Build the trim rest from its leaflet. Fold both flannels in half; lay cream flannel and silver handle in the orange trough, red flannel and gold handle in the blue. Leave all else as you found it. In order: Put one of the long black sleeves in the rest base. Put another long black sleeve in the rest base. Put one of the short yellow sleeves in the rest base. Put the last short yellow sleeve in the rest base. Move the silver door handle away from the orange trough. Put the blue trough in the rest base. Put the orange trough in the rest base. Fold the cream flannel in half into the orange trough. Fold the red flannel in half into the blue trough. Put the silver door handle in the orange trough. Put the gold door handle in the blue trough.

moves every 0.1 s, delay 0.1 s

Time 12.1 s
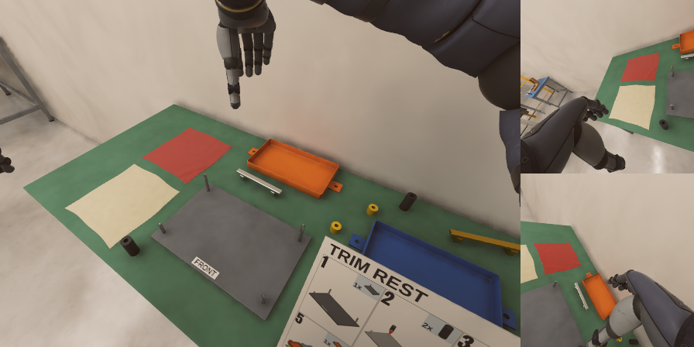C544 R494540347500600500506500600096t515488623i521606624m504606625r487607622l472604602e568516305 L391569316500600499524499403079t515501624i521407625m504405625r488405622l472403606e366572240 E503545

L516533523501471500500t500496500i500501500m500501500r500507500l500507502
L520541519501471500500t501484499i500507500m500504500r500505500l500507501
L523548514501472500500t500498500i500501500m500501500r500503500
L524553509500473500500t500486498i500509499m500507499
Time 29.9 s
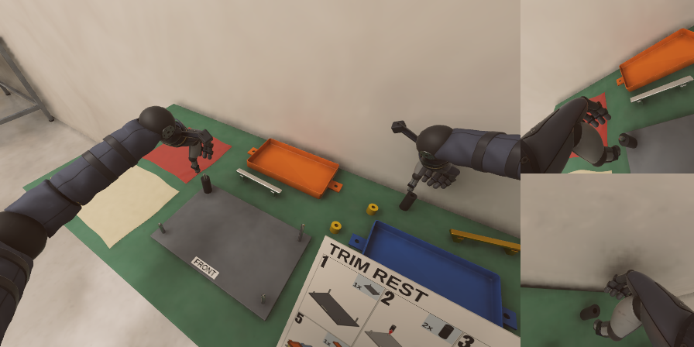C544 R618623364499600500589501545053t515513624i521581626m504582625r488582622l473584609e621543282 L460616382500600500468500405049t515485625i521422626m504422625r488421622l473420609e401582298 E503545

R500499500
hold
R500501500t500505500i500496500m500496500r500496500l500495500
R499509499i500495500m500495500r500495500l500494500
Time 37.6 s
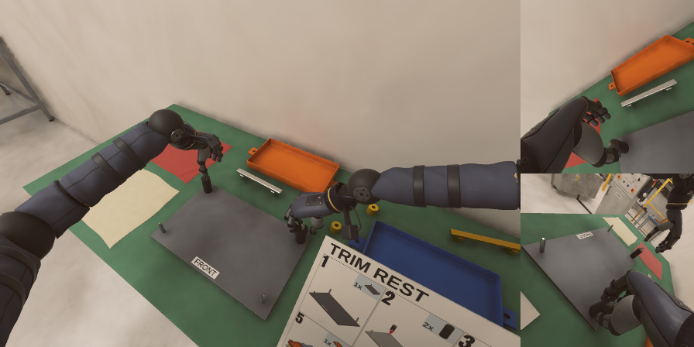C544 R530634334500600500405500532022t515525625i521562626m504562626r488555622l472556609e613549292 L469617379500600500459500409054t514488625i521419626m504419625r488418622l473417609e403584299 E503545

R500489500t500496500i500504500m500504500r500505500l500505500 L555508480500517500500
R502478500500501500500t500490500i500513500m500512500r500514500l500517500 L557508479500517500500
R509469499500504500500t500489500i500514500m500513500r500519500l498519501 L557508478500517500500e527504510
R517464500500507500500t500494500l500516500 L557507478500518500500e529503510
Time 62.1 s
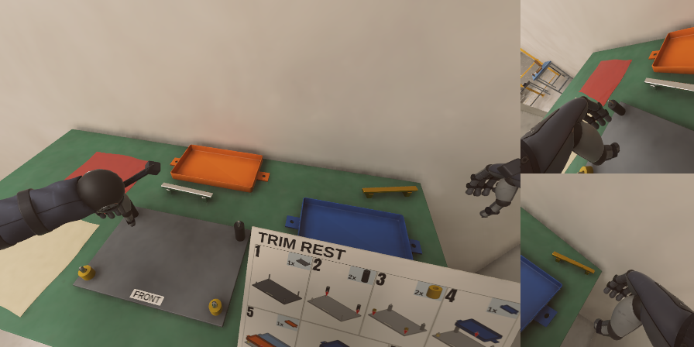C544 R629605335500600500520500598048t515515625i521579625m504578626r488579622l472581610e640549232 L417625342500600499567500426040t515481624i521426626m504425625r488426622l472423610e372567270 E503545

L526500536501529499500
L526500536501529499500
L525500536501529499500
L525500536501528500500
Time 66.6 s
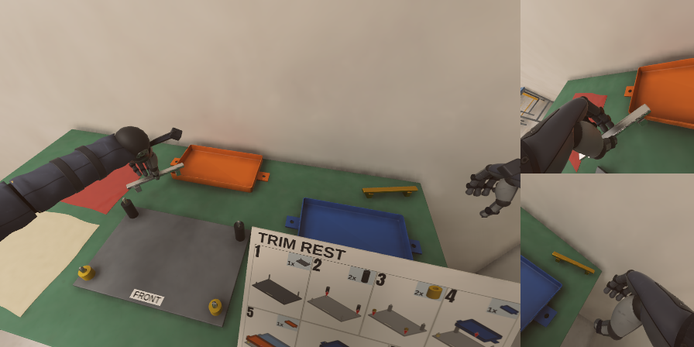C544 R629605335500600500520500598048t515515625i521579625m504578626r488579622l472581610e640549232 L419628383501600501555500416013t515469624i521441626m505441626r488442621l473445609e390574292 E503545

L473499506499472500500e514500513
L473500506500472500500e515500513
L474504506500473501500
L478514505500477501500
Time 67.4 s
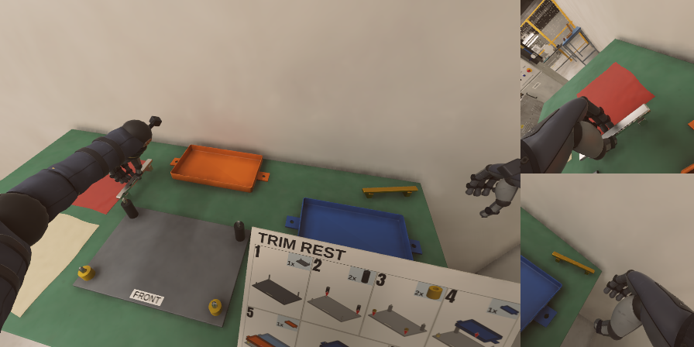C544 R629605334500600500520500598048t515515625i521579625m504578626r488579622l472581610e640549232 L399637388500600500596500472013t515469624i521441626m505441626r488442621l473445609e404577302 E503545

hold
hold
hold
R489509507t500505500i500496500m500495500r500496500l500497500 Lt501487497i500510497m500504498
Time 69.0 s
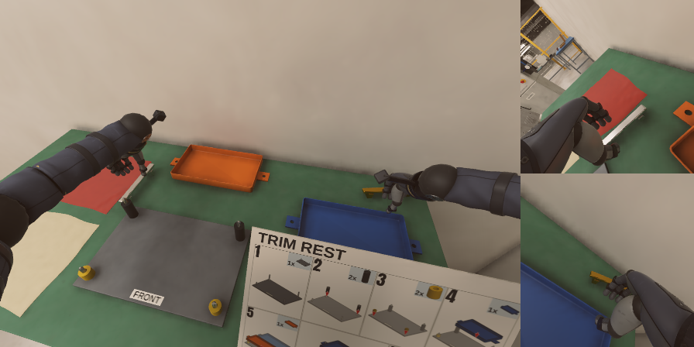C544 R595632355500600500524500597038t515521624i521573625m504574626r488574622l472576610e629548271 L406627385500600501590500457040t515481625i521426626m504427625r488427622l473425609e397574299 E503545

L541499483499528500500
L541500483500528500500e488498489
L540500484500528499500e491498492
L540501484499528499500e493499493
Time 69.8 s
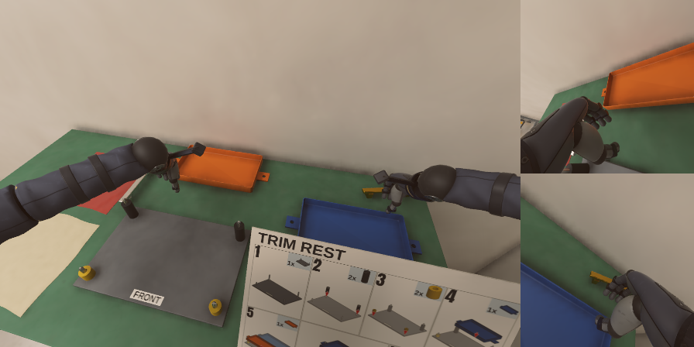C544 R595632355500600500524500597038t515521624i521573625m504574626r488574622l472576610e629548271 L442626370499600500525500403039t515480625i521426626m504427625r488426622l473424609e388573291 E503545

L541500484500528499500
L541500484499528499500
L540500484499528500500
L540499484500528500500
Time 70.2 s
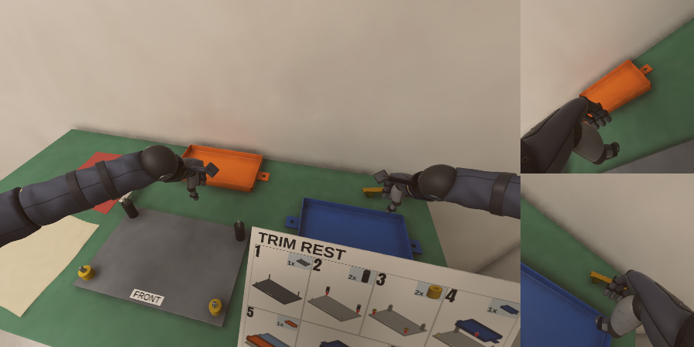C544 R595632356500600500524500597038t515521624i521573625m504574626r488574622l472576610e629548271 L460626363500600500482500402039t515480625i521426626m504427625r488426622l473424609e389574292 E503545

L541499484500527499500e509497510
L541500484500527499500
L540500484500528499500
L540500484500528500500
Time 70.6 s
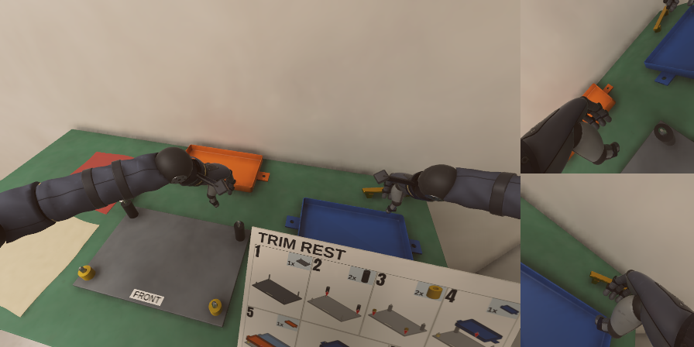C544 R595632356500600500524500597038t515521624i521573625m504574626r488574622l472576610e629548271 L478626356500600500443500418039t515480625i521426626m504427625r488426622l473424609e394573297 E503545

L540500485500528500500
L541500484500528499500
L540499484500528500500
L540499484500528500500
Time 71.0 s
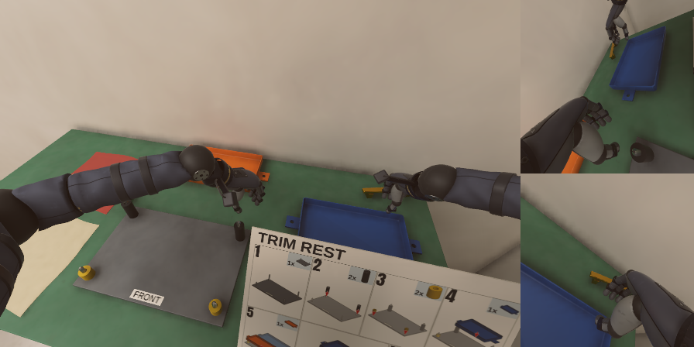C544 R595632355500600500524500597038t515521624i521573625m504574626r488574622l472576610e629548271 L496626348500600500414500450039t515480625i521426626m504427625r488426622l473424609e403574303 E503545

L540500484499528500500
L540500484500527500500
L539500484500527499500
L535503486500524499500
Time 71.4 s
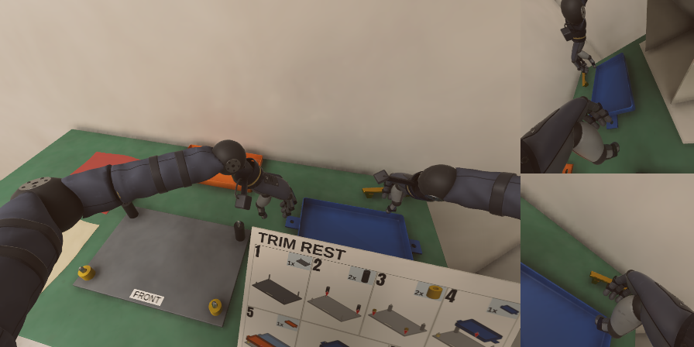C544 R595632355500600500524500597038t515521624i521573625m504574626r488574622l472576610e629548271 L514626341499600500400499490039t515480625i521426626m504427625r488426622l473424609e418575310 E503545

L529507489500520500500e533503508
L520513492500514500500
L511516496500508500500
L504512498
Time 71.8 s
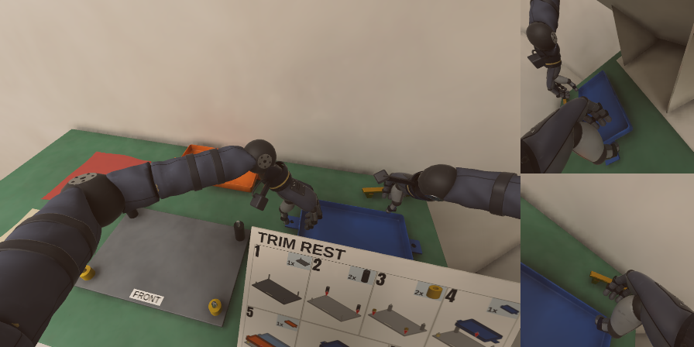C544 R595632355500600500524500597038t515521624i521573625m504574626r488574622l472576610e629548271 L527629336499600500402499521039t515480625i521426626m504427625r488426622l473424609e432577313 E503545

L500504499
hold
hold
R502508499t500503500i500496500m500495499r500495500l500497500 L501507499501500499500t500495500i500506500m500505500r499505500l500504500
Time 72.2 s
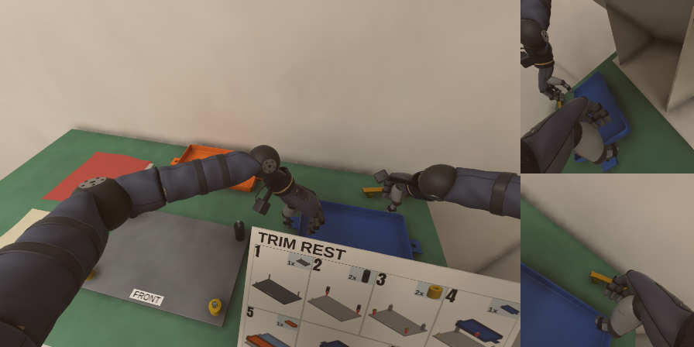C544 R595632355500600500524500597038t515521624i521573625m504574626r488574622l472576610e630548271 L528632335499600499403499524039t515480625i521426626m504427625r488426622l473424609e434579313 E503545

R502516498t500504500m500494499l500496500 L502515498t500494500i500507500r499506500
R501519499i500496500m500494500r500494500 L501519498t500494500i500507500m500505500r500506500l500504500
R500519500t500504500i500496500m500496500r500494500l500496500 L501519499t500495500i500507500m500505500r500506500l500505500
R500516500i500496500m500496500r500494500l500496500 L500516500t500495500i500507500m500505500r500506500l500505500
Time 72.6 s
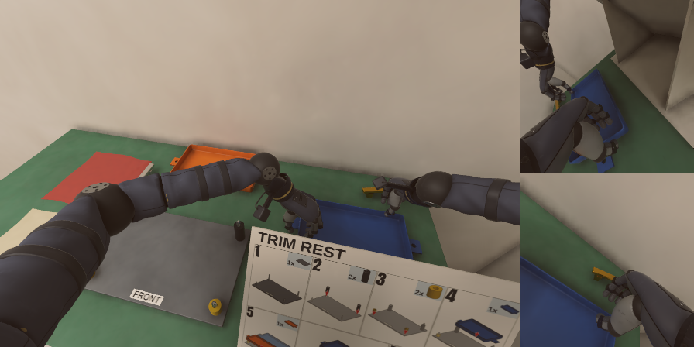C544 R595638355500600500524500597030t516524624i521569625m504568625r488569622l472573610e629550272 L529638335500600500403500524028t515475625i521433626m504431626r487432622l473428609e434582312 E503545

R500512499t499503500i500496500m500495500r500494500l500495500 L500512500t500495500i500507500m500505500r500506500l500505500
R500506499t499504500i500496500m500495500r500494500l500495500 L500506500t500495500i500508500m500506500r500506500l500505500
Ri500496500m500495500r500494500l500494500 Lt500495500i500507499m500505500r500506500l500505500
R500500500t500504500i500495500m500495500r500494500l500494500 L500500500t500495500i500508499m500506500r500506499l500505500
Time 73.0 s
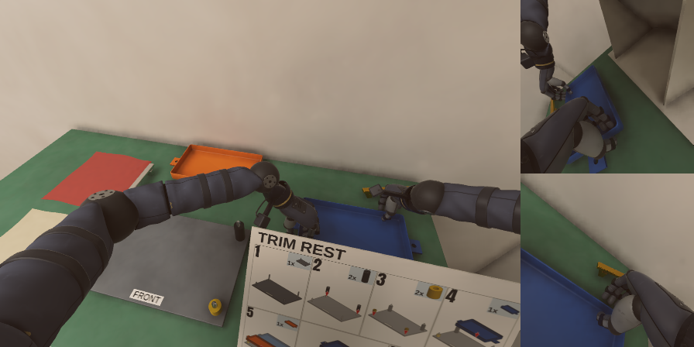C544 R595643355500600500524500597021t515527624i521565625m504563625r488561622l472568610e628553273 L529643335500600500403500524015t515469625i521441626m504437626r487439622l472434609e435585311 E503545

Rt500504500i500495500m500495500r500494500l500494500 Lt500495500i500506500m500506500r500506499l500505500
Rt500504500i500495500m500495500r500494500l500494500 Lt500495500m499506500r500506500l500506500
Rt500504500i500495500m500495500r500495500l501494500 Lt500495500i500501500m499506500l500506500
Rt500504500i500495500m500495500l501494500 Li500500499m500505499l500506500
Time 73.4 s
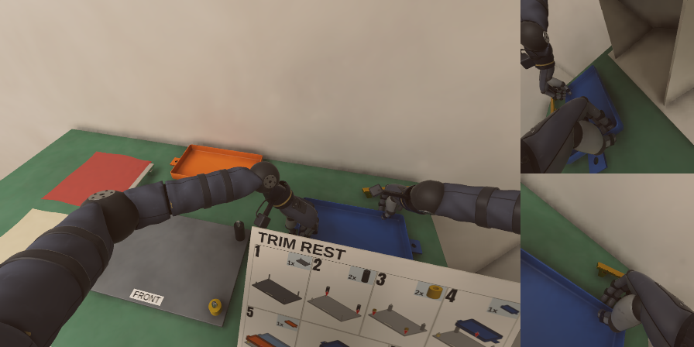C544 R595643355500600500524500597011t515532624i521559625m504557625r488554622l472560610e628553273 L529643335500600500403500524003t515464625i521447626m504445626r487446621l472441609e435585311 E503545

Rt500504500i500495500m500495500l500495500 Lt501492497i500507498m500501499r500502499l500508500
Rt500505500i500495500r500499499 Lt501485494i499511496m501502498r501503498
Rt500505500i500496500m500499500 Lt502480491i499514495m500504497r501504498
Rt500504499i500498499m500498499r500498499l500495499
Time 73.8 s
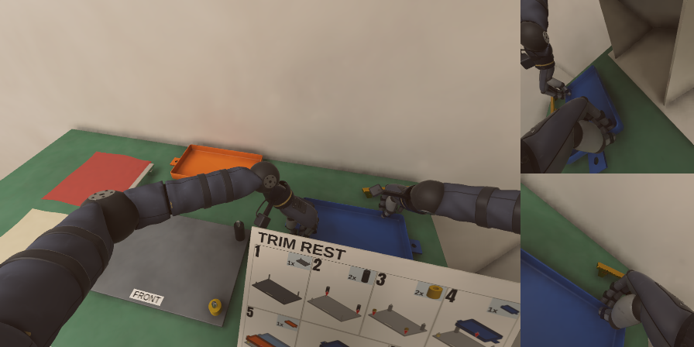C544 R596643355500600500524500597002t515536625i521553626m504552626r487552622l472554610e628553273 L529643335500600500403500524000t515462625i521448626m504447625r487448622l472449610e435585311 E503545

Rt501511496i500495497m501496498 Lt502480492i498514495m500505498r500503499
Rt502518493i499492496m501494497r501497499
Rt502519492i499491496m501494497r501496498 Lm501504498
Rt502519492i499491496m500493496
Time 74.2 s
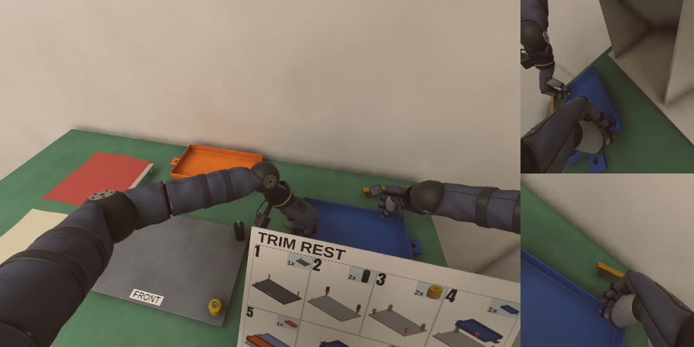C544 R595643355500600500524500597000t515538624i521552625m504552626r487552622l472549609e628553273 L529643335500600500403500524000t515462624i520449626m504448625r487448622l472451609e435585311 E503545

hold
R500498500t502518493r500497499 L499498500
R500490500m501493497 L499490500
R500479500 L499480500i501512495m500503499r501504498
R499469500 L498470500e494483506
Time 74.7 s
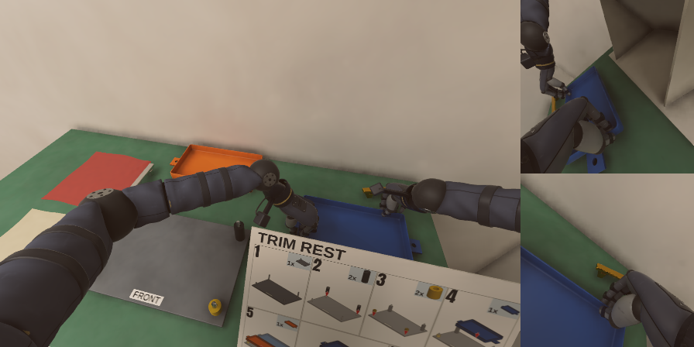C544 R595641355500600500524500597000t515538624i520551624m504551625r487551622l472549609e628553273 L529640335500600500403500524000t514462624i519450625m504448625r487448622l472451609e434584311 E503545

R496462500 L496463499e492479507
R489459503e501481498 L488460501e487480505
R481459505500500500500e497482504 L480460504e482481503
R477465506e494485508 L476466506e481483501
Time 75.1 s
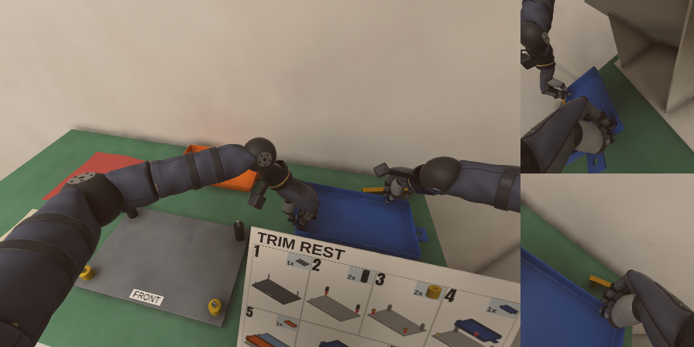C544 R592625356500600500524500597000t515538624i520551624m504551625r487551622l472549609e629546271 L525624336500600501403500524000t515462624i524450626m504448625r487449621l472451609e430576314 E503545

R478473505 L477475505e482488499
R487485503 L486486502e489493499
R496495501
hold
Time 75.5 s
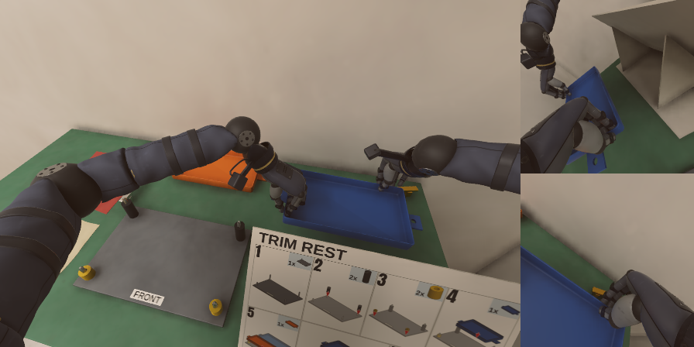C544 R585615357500600500524500597000t515538624i520551624m504551625r487551622l472549609e628541273 L518615337501600501403500524000t515462624i524450626m504448625r487449621l472451609e424571313 E503545

Lt503479492i496513495m500502499r501503499l501501500
R498499500t501519492i500493497r501496499 L497500500
R486499501 L485500500
R473499501 L472499501
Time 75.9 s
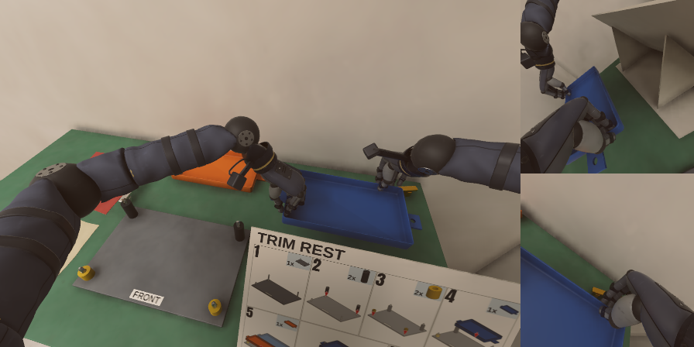C544 R583616358500600500524500597000t515538624i521551624m504551625r487551622l472549609e627541274 L517615337500600500403500524000t515461624i522449626m504448625r488448622l473451610e423571313 E503545

R461499501 L460499501
R453499502e477497528 L453500501
R449499502e473496530 L449500501e462497481
R448498501500500500500e470498530 L448499501e463495479
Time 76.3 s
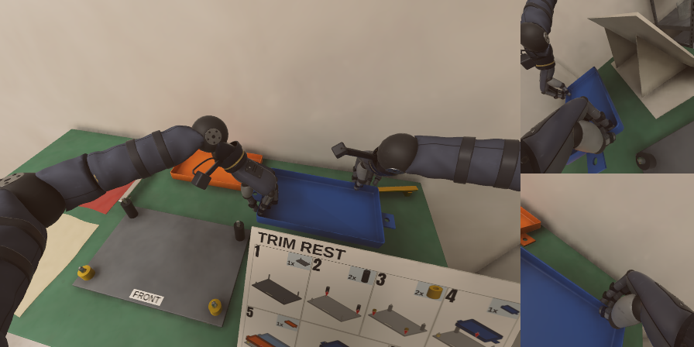C544 R566615359500600500524500597000t515538624i521551624m504551625r488551622l472549609e620541283 L499615338500600501403500524000t515461624i522449626m504448625r488448622l473451610e410571308 E503545

R448499501e467499529 L448499501e466496478
R448500501e464500528 L448500501e468496477
R448499502e462501526 L447499502e470495476
R448498502e460502524 L447499502e473494476
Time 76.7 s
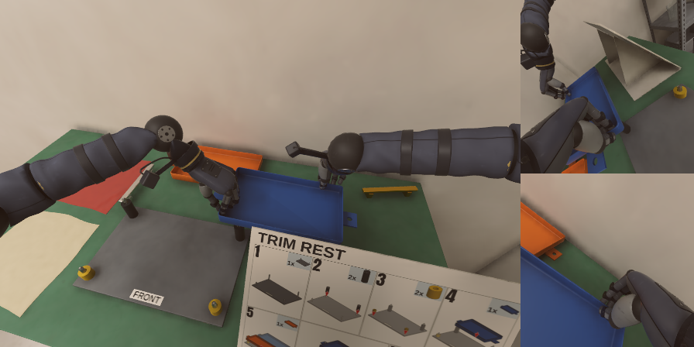C544 R542615359500600500524500597000t515538624i521551624m504551625r488551622l472549609e606540297 L476615339500600501403500524000t515462624i522449626m504448625r488448622l473451610e394569299 E503545

R448498501e459502522 L448500501e475494476
R448499501e457503520 L448499501e478494477
R448500501e455504517 L448499501e481492479
R448499502e454504514 L448500501
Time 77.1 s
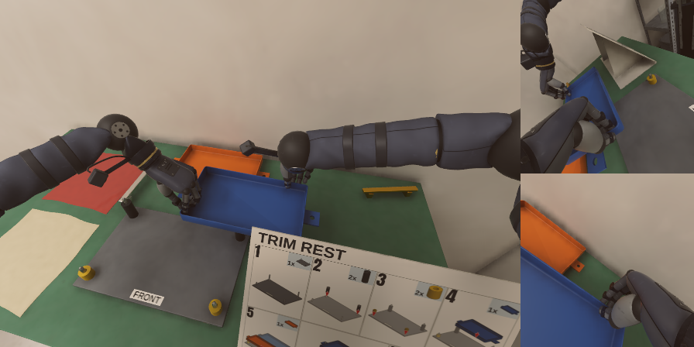C544 R519615360500600500524500597000t515538624i521551624m504551625r488551622l472549609e588542307 L453615340501600501403500524000t515462624i522449626m504448625r488448622l473451610e383567288 E503545

R448499502i499494498m501493496r501495498e453505511 L448499502
R448499502e452506508 L448499502t504480492r500504498l499500499
R448499501e451507505 L448499501
R449499501e453514502 L449500501
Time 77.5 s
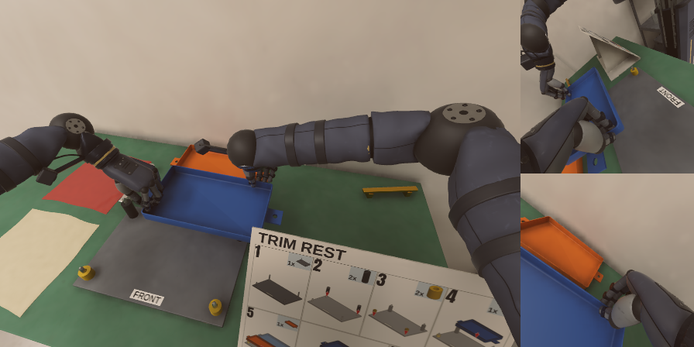C544 R496616362500600500524500597000t515538624i521551625m505551625r488551622l472549609e567544312 L429615341501600500403500524000t516462624i522449626m504448625r488449622l473452609e376564279 E503545

R455499501501499500500e460521500 L455501501
R462502501e468525496 L462503500
R475507501e478525496 L475506501
R487510500e485521497 L486509501
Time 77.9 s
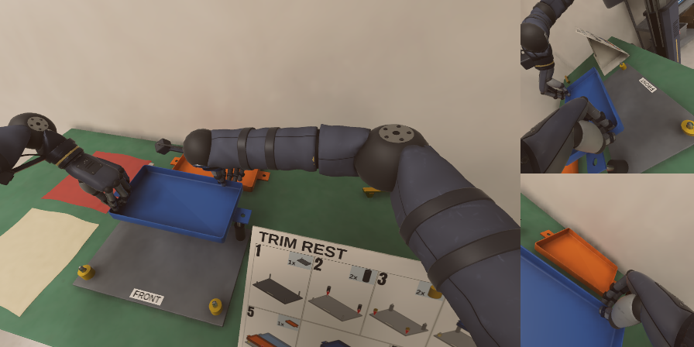C544 R477616362500600500522500597000t515538624i521551625m505551625r488551622l472549609e548552312 L410616342501600500403501524000t516462624i522449626m504448625r487449621l472451609e374562275 E503545

R495508500e493512498 L495508499
Re499504499
hold
hold
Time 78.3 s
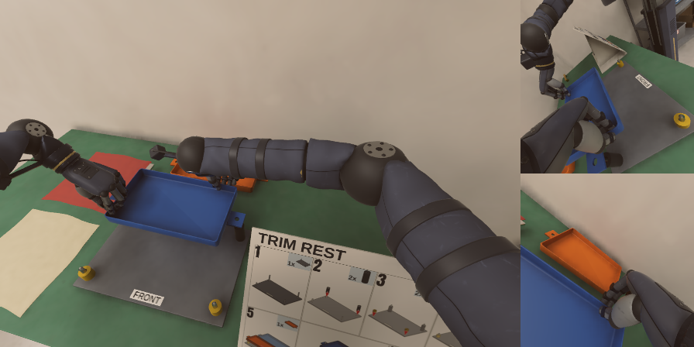C544 R474619362500600500522500597000t515538624i521551625m505551625r488551622l472549609e544559311 L408619342500600500403500524000t516462624i522449626m504448625r487449621l472451609e373563274 E503545

R501499500500501500500
hold
R502499499 L501499500
R504498498e506505500 L503498499
R505498498500501500500e505507500 L504498499
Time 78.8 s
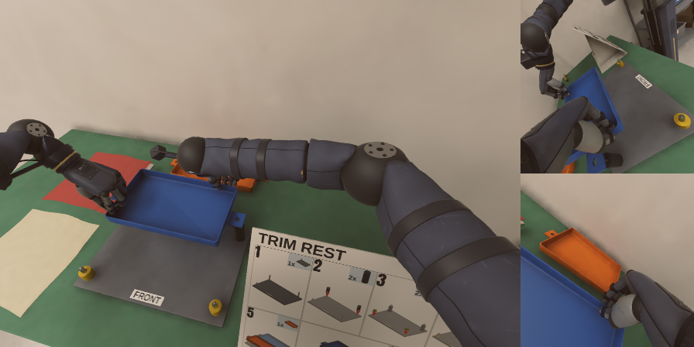C544 R475619362500600500523500597000t515538624i521551625m505551625r488551622l472549609e545559311 L408619342500600500403500524000t516462624i522449626m504448625r487449621l472451609e374563274 E503545

R503500498e501506500 L502500499t504479492m500501500r501504498l501500500
R501502500e500508499 L500502500
R500504500e501510498 L500504500
R500505500e500509498 L500505500
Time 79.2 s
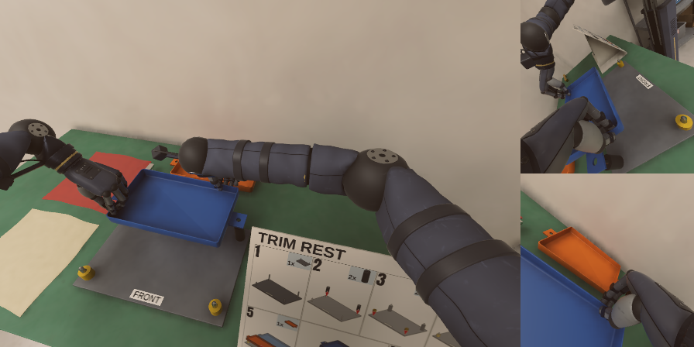C544 R475620362500600500523500597000t515538624i521551625m505551625r488551622l472549609e546562311 L409619342500600500403500524000t516462624i522449626m504448625r487449621l473451609e373563275 E503545

R501506499e500510498 L500506499
R501506499 L500506499
R501506500 L501506499
R501506500 L501506500
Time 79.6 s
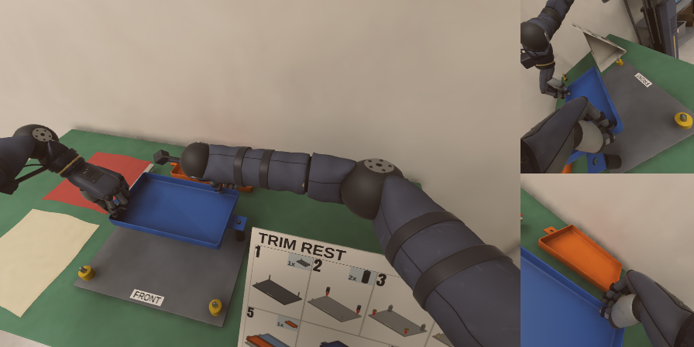C544 R475623362500600500523500597000t515538624i521551625m505551625r488551622l472549609e546566310 L409623341500600500403500524000t516462624i522449626m504448625r487448621l473451609e374564275 E503545

R501506500t502520492r501495497 L501506500
R501506500 L501505499
R501506499 L500505499
R501504499 L500504500
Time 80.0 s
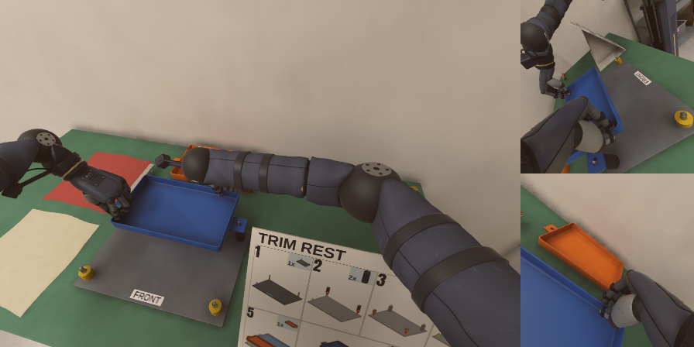C544 R475626362500600500523500597000t516538624i521551625m505551625r488551622l472549609e546568310 L409625341500600500403500524000t516462625i522449626m504448625r487449621l473451609e374565275 E503545

L501502500
R501500500
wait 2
Rt501510497i500497499m500496498r500498499 Lt502489496i499507497r500502499
Rt500499500i500499500m500499500r500499500 L501500500t500499500i500499500m500501500r500501500
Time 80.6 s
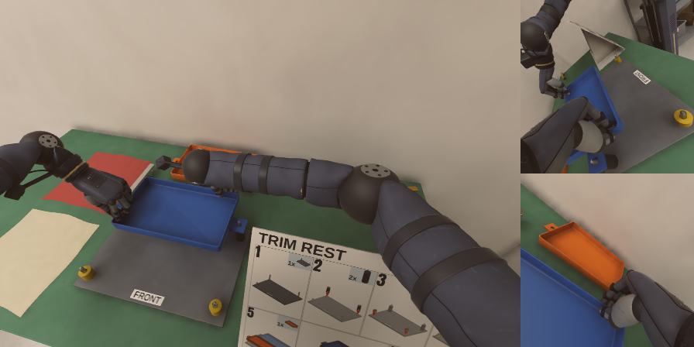C544 R475626362500600500523500597000t516538624i521551625m505551625r488551622l472549609e546568309 L409627342500600500403500524000t516462625i522449626m504448626r487449621l473451609e374565275 E503545

Rt500498500i500502500m500502500r500501500l500502500 L501501500t500502500m500498500r500498500l500498500
R501498499t500498500i500503500m500503500r500503500l500503500 L501500499t500502500i500497500m500497500r500497500l500497500
R501490499t500497500i500504500m500504500r500504500l499505500 L501492500t500503500i500496501m500495500r500496500l499495500
R501480500t500493500i500510500m500510500r500512500l499512501 L501482502500499500500t500507499i500486501m500492500r500491500l499488501
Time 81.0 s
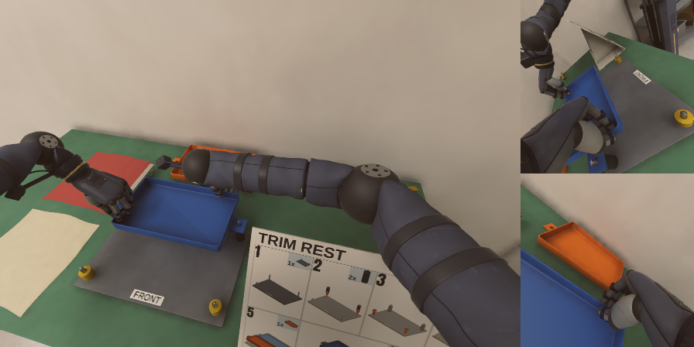C544 R475626362500600500524500597002t516535624i521553625m505553625r488552622l472550609e545568309 L409627341500600500403500524003t515465625i522448626m504446625r487447621l473450609e374565275 E503545

R503471500500498500500t499485500i500516500m500518500r500515500l500521501 L504474507500494500500t500515499i499485500m500488499r500486500l499484501
R507465499500495500500i500517500r500518500l501519500 L508471512500488500500t500515500i499484499m500484500r500483500l499483501
R516460499500488500500t499492500m499511500l501513500e531478506 L511473519500482500500t500509500i499489499l499486500
R525461499499481500500t500497500m499505500l501507499e544477505 L513477525500477500500r500493500l500491500
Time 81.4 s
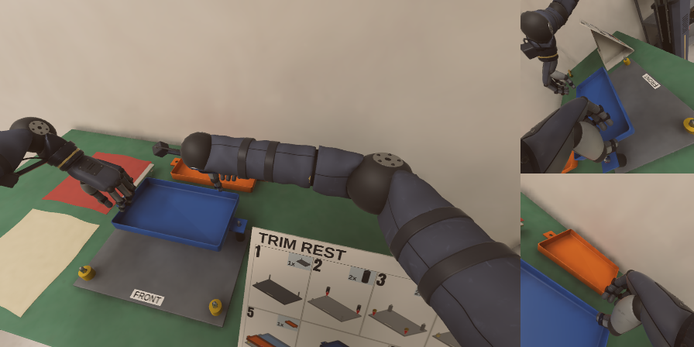C544 R477614362500600501520499598030t515523624i521568625m505569625r488567622l472569610e549563311 L411617345500600500401500514029t515477624i521433626m504434625r487433621l472434610e374563275 E503545

R532466500499478501500e552483501 L515480527500476500500l501495499
R534474500500476501500e552489497 L515481526501477500500
R531480500500478500500e546492494 L513484523501479500500
R526482499499481500500e537492493 L510486519500481500500l500499500
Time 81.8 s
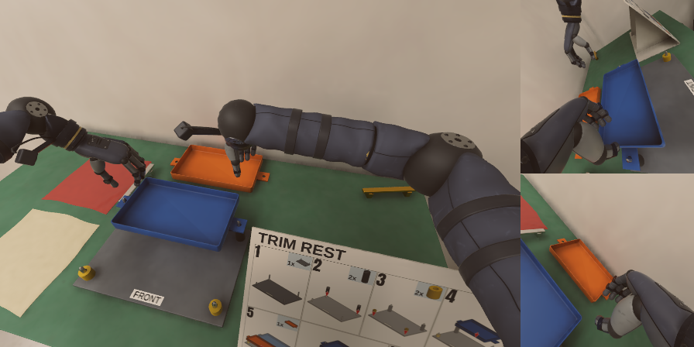C544 R490599362500600501488499599038t515520624i521573625m504573625r488574622l472576609e570555311 L417607356500600500402500479038t515480624i521426626m504427626r487426622l473425609e375561278 E503545

R519486499499485500500 L508490515500485500500
R514490500500489500500 L506493511501490500500
R508495500500494500500 L503497506501495500500
L501498502500498500500
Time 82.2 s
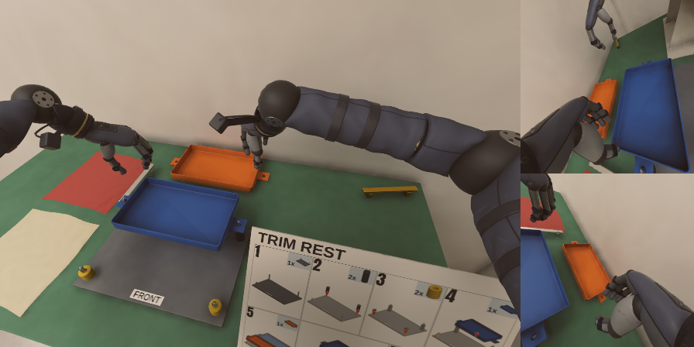C544 R499593361500600500465500594038t515520624i521573625m504573625r488574622l472576609e583552309 L421603363500600500410500457038t515480624i521426626m504427626r487426622l473424609e376559280 E503545

hold
R499500500
hold
hold
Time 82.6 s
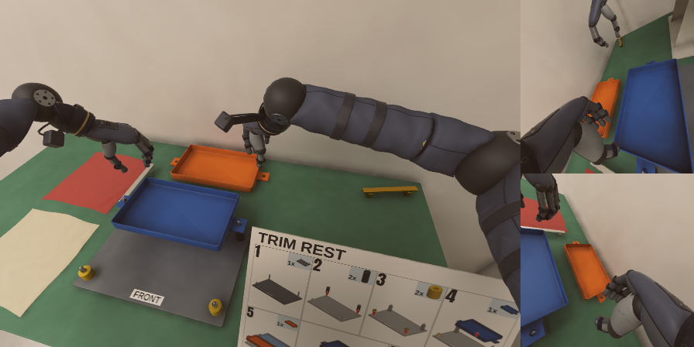C544 R500593361500600500463500593038t515520624i521573625m504573625r488574622l472576609e584552308 L421602364500600500410500456038t515480624i521426626m504427626r487426622l473424609e376559280 E503545

B500500502
B499500507
B498500515
B497500524
